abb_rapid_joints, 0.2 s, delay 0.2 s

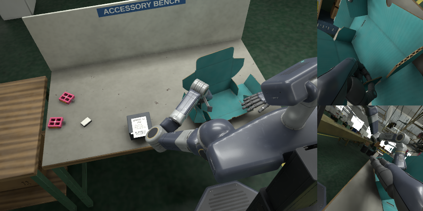R joints 69 40 -76 82 104 -97 -84, 368 -165 36, -17 45 -88, -10 88 47, 29, tips 56 104 74, 26 143 97, 4 153 102, -17 145 97, -40 123 85. L joints 40 55 -81 97 48 -74 -32, 504 108 38, 28 35 -90, -28 92 27, 0, tips 20 -36 106, 19 -51 108, 6 -46 62, -10 -43 56, -22 -42 51. Torso joints 544. Base. Camera -312 444 1172, 60 -8 -79, -22 -97 -6
T_ROB_R: MoveAbsJ [69.0,40.3,-76.1,82.4,104.3,-97.3,-83.7], vmax, fine, tool0;
T_ROB_R: g_MoveTo 29.3;
T_ROB_R: Set_thumb [56.1,103.6,74.3];
T_ROB_R: Set_index [26.3,142.9,97.2];
T_ROB_R: Set_middle [4.5,153.0,102.0];
T_ROB_R: Set_ring [-17.2,145.1,97.3];
T_ROB_R: Set_little [-39.7,123.2,85.3];
T_ROB_L: MoveAbsJ [39.5,54.8,-80.7,96.8,47.9,-73.9,-32.0], vmax, fine, tool0;
T_ROB_L: g_MoveTo 0.0;
T_ROB_L: Set_thumb [19.6,-36.4,106.0];
T_ROB_L: Set_index [19.2,-51.1,107.7];
T_ROB_L: Set_middle [6.3,-45.6,62.0];
T_ROB_L: Set_ring [-9.9,-43.3,55.7];
T_ROB_L: Set_little [-21.9,-42.1,50.7];
Set_torso [544.4];
Set_base [0.0,0.0,0.0];

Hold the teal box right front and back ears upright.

T_ROB_R: MoveAbsJ [54.2,46.0,-70.3,68.3,106.9,-94.1,-87.8], vmax, fine, tool0;
T_ROB_R: g_MoveTo 29.8;
T_ROB_R: Set_thumb [56.5,103.4,74.1];
T_ROB_R: Set_index [26.3,142.9,97.1];
T_ROB_R: Set_middle [4.4,153.1,101.9];
T_ROB_R: Set_ring [-17.2,145.3,97.1];
T_ROB_R: Set_little [-39.8,124.1,84.5];
T_ROB_L: MoveAbsJ [39.1,54.8,-80.9,95.9,48.2,-74.2,-32.2], vmax, fine, tool0;
T_ROB_L: Set_thumb [18.6,-57.4,93.1];
T_ROB_L: Set_index [24.2,-30.1,88.7];
T_ROB_L: Set_middle [6.3,-44.9,62.6];
T_ROB_L: Set_ring [-10.3,-42.7,55.7];
T_ROB_L: Set_little [-21.4,-41.7,51.1];
Set_base [0.0,-0.1,0.0];
